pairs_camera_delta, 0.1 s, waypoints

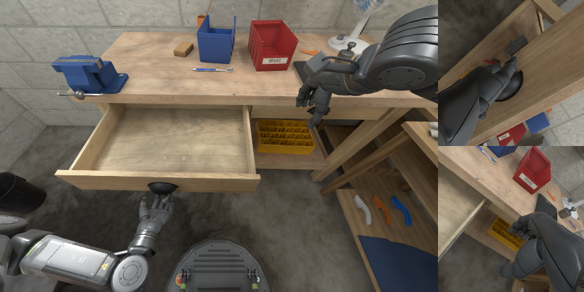R 227 -87 420, 0 59 81, 1 -81 59, 65, tips 15 7 124, 21 87 125, 4 87 125, -12 87 122, -28 89 109. L -195 122 496, 1 -96 29, -1 -29 -96, 0, tips 64 -96 79, 23 -81 106, 5 -84 111, -13 -79 106, -22 -32 73. Base. Head 0 46. Camera 1272, 0 -59 -81

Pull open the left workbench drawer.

R: grip=+1 thumb thumb_x=+0 thumb_y=+0 thumb_z=+0 index index_x=+0 index_y=+0 index_z=+0 middle middle_x=+0 middle_y=+0 middle_z=+0 ring ring_x=-1 ring_y=+0 ring_z=+0 little little_x=+0 little_y=+1 little_z=+0 | L: position x=+1 y=+3 z=+0 rotation rx=-1.3 ry=-0.2 rz=-0.1 thumb thumb_x=+0 thumb_y=+0 thumb_z=+0 index index_x=+0 index_y=+1 index_z=-1 middle middle_x=+0 middle_y=+0 middle_z=+1 ring ring_x=+0 ring_y=+0 ring_z=-1 little little_x=+0 little_y=+0 little_z=+0 | base forward=+0 left=+0 turn_left=+0.0 | head pan=-0.2 tilt=+0.0
